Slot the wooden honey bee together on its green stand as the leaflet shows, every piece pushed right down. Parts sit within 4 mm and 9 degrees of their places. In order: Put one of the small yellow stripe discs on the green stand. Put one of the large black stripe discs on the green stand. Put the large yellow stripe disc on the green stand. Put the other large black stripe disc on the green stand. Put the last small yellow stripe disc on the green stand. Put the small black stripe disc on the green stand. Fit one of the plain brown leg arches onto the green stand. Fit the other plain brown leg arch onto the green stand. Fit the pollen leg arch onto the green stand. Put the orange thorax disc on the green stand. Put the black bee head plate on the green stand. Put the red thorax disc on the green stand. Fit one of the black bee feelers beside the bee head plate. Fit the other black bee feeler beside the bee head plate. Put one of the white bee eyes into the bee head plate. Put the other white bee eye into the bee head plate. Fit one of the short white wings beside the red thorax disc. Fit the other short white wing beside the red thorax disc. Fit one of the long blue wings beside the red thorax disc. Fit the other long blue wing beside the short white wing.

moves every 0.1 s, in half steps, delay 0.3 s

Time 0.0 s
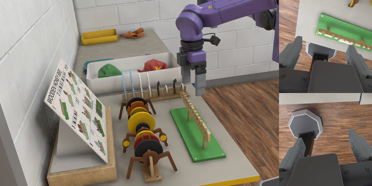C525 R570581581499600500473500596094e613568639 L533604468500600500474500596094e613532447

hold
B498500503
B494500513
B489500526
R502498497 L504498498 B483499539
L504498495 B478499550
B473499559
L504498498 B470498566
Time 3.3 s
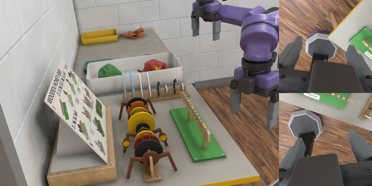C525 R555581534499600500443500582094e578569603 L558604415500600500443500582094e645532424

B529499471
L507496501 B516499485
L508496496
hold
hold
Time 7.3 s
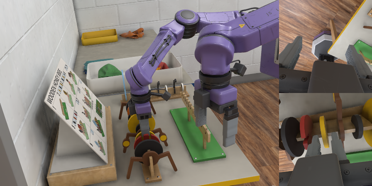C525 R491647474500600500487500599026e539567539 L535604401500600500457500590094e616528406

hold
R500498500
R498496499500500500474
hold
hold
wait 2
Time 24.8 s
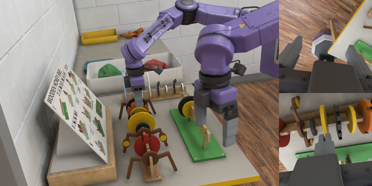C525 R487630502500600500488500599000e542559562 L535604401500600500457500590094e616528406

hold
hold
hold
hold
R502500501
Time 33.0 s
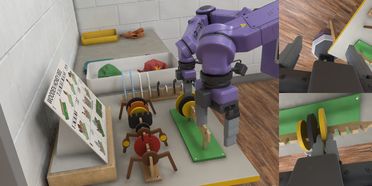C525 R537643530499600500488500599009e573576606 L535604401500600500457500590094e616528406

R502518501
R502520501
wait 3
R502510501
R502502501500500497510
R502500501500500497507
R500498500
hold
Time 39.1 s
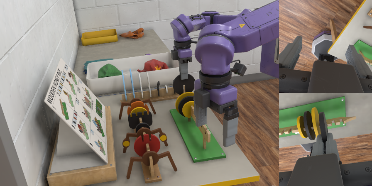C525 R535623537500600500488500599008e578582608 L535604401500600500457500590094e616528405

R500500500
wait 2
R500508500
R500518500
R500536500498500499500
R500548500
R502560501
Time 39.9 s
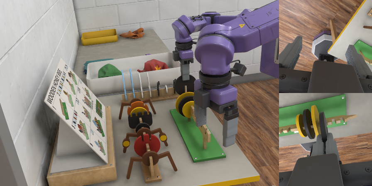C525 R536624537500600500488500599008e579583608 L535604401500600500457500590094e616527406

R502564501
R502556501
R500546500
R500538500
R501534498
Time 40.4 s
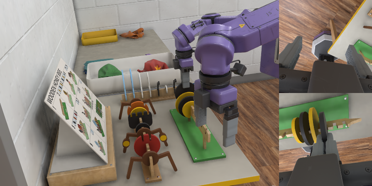C525 R536634537501600499488501599008e580585609 L535604401500600500457500590094e616527406

R502534501
R500534500
R500526500
R500518500
hold
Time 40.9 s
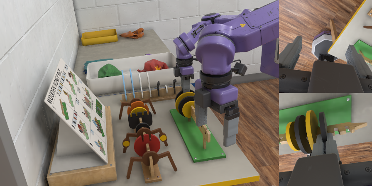C525 R536642537500600500488500599008e580586609 L535604401500600500457500590094e616527406

hold
hold
R502508501
R502502501501500498510
R502502501501500498507
hold
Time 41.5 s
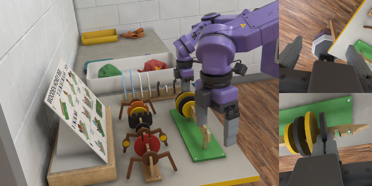C525 R536644537500600500488500599008e580585609 L535604401500600500457500590094e616527406

R500498500
R500492500
R500462500
R498428499
R490394497
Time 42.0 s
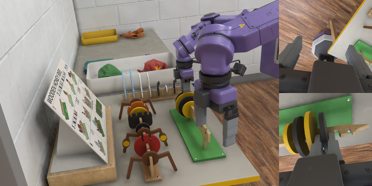C525 R537644537501600500488500599015e580585609 L535604401500600500457500590094e616528406

R476384491
R439412480
R404454470500500500506
R377498461
R367526458
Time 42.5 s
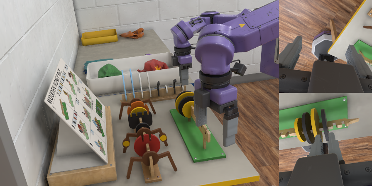C525 R534627536500600500488500599015e578582608 L535604401500600500457500590094e616528406

R364540459
R364546459e419446403
R367550458e422476399
R373558460499498504500
R392568465
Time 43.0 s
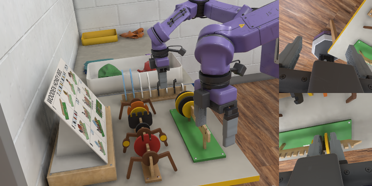C525 R510628528502600501488500599021e562560595 L535604401500600500457500590094e616527406

R414574473
R447568483
R472554493
R490538500
R496524502
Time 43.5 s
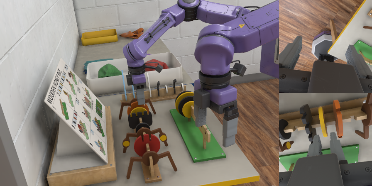C525 R487641521501600500487500599021e547558574 L535604401500600500457500590094e616527406

hold
hold
hold
hold
R502500501500500500479
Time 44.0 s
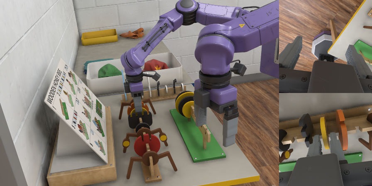C525 R484647520500600500487500599021e544561570 L535604401500600500457500590094e616528406

hold
hold
R500500500
R500484500
R500454500e507488511
R500418500e513474516
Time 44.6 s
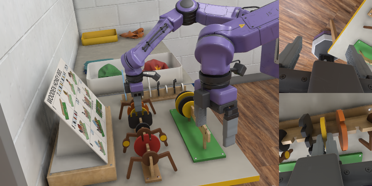C525 R485647520500600500487500599008e545561570 L535604401500600500457500590094e616528406

R500390500e516464515
R513380506e524458524
R537384514e533464542
R566408527e547474566
R593438541
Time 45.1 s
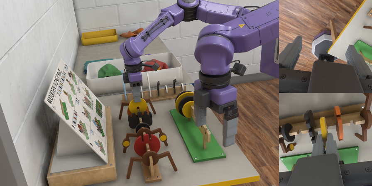C525 R484634520500600500487500599008e546558572 L535604401500600500457500590094e616527406

R611468550
R620488555
R624498553
R624502553
R624506550
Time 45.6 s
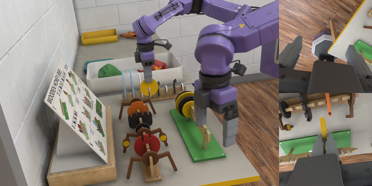C525 R500618528499600500487500599008e556553586 L535604401500600500457500590094e616528405

R624512550
R612522546e579646545
R591534537e571624526
R563540527
R534540515
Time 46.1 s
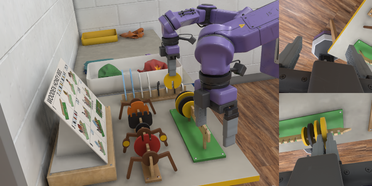C525 R525619539499600499487500599008e573573606 L535604401500600500457500590094e616528405

R516532505
R506524502
R502514501
hold
hold
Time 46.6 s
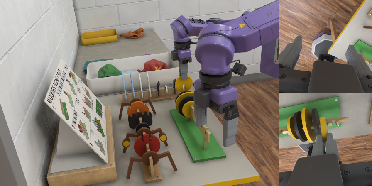C525 R535626543500600500487500599008e583591609 L535604401500600500457500590094e616528406

hold
R501508498
R501518498
R503532500
R502542501
R502548501
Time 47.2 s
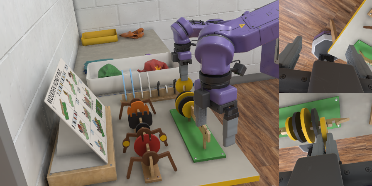C525 R536628544500600500487500599008e584592609 L535604401500600500457500590094e616528406

R500552500
R501548498e511524496
R501540498e508522493
R500534500e508520496
R501536498e508518496
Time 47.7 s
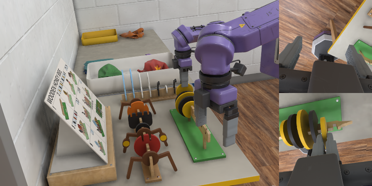C525 R536636544500600500487500599008e586596609 L535604401500600500457500590094e616528406

R500532500e505514497
R500530500e507516495
R500522500
hold
hold
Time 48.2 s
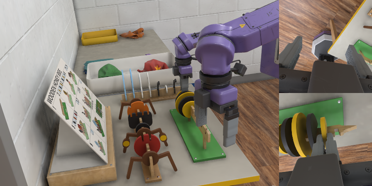C525 R536643544499600500487499599008e588599608 L535604401500600500457500590094e616528406

hold
R500508500
R500502500500500497510
R500502500500500497507
R500498500
hold
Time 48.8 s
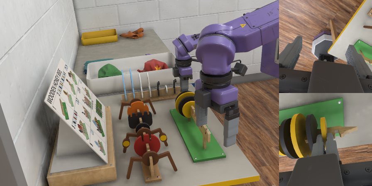C525 R536644543499600500487500599008e588600608 L535604401500600500457500590094e616528406

R503492500
R500466500
R497434498
R482408484
R468402467
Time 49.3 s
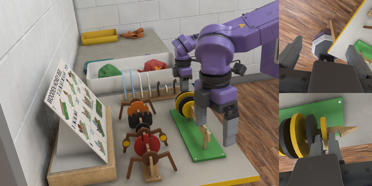C525 R536644543500600500487500599015e588600608 L535604401500600500457500590094e616528406

R443430440
R423468421500500500506e395316449
R408502409e391316416
R403522403e395354391
R402530399498500503500e402400379
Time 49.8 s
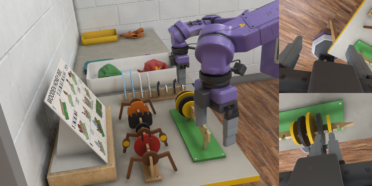C525 R531629539500600500487500599015e577583608 L535604401500600500457500590094e616528406

R403534397e410440375
R404534399e418468371
R404536399e427492373
R405538401e436508372
R406542403e443528376
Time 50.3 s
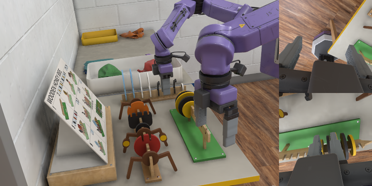C525 R512631519501600501487499599021e556553586 L535604401500600500457500590094e616527406

R419548415
R435552431
R458548456
R476542479
R489530494
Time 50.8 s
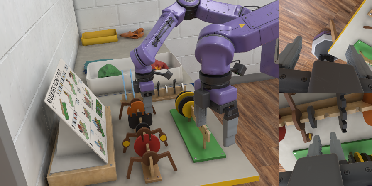C525 R494639498501600501487499599021e543555559 L535604401500600500457500590094e616528406

R494522501
hold
hold
hold
hold
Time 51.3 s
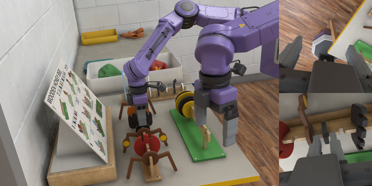C525 R488647492500600500487500599021e540560550 L535604401500600500457500590094e616528406

R502500501500500500479
hold
hold
hold
R500494500
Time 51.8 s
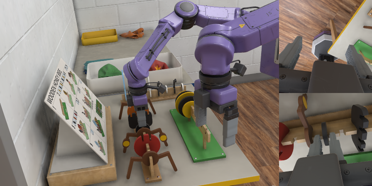C525 R488648492500600500487500599008e540561550 L535604401500600500457500590094e616528406

R500468500
R502436501e507474513
R505402504e514458521
R511384512e519450531
R528392535e526450557
R551414561
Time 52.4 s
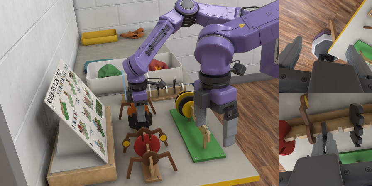C525 R488642493500600500487500599008e540558551 L535604401500600500457500590094e616528406

R571448584
R583474599
R589492604e559506626
R590498605e564526625
R590502602e569544622
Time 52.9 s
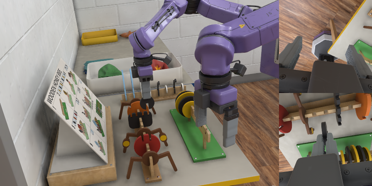C525 R496623503499600500487500599008e546549565 L535604401500600500457500590094e616528406

R590502602e579566622
R592504603e586598617
R592504603e593634605
R590508599e597668587
R588512595e604680559
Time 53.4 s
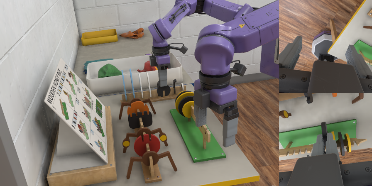C525 R514623525499600499487501599008e560554591 L535604401500600500457500590094e616528406

R576522588e602656535
R561530574e592620517
R538534548e565576505
R523532526
R510526510501500498500
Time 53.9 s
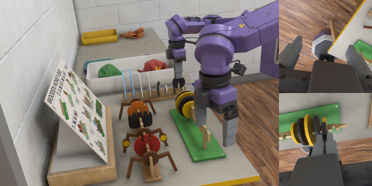C525 R531625545499600499487501599008e581587609 L535604401500600500457500590094e616528406

R503520502
hold
hold
hold
hold
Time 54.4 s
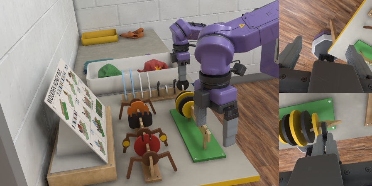C525 R535631550500600500487500599008e590598610 L535604401500600500457500590094e616527405

R500508500
R502518501501500498500
R502536501
R502548501
R500550500498500499500e515534491
R500548500
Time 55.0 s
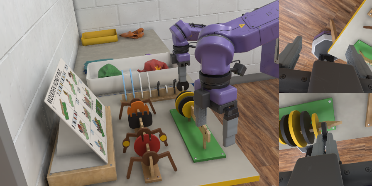C525 R535632550500600500487500599008e590599610 L535604401500600500457500590094e616527406

R500542500
R500536500
R501534498
R501536498
R500530500
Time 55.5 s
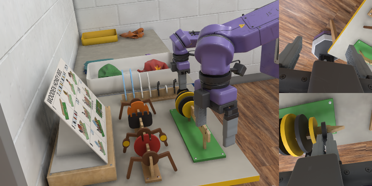C525 R535641550501600500487500599008e592604608 L535604401500600500457500590094e616528406

hold
R502514501
hold
hold
hold
